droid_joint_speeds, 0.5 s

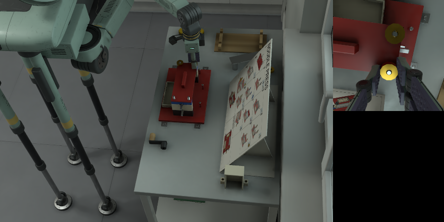R joints -77 101 74 122 72 97 125, 603 93 131, 0 0 -100, -13 99 0, 24. Torso joints 620. Base. Camera 840 -1179 1560, -17 57 -80, 98 15 -11

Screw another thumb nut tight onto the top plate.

[0.03, -0.12, -0.06, 0.00, 0.06, 0.11, 1.10, 0.87, 0.000, 0.000, 0.000, 0.000]
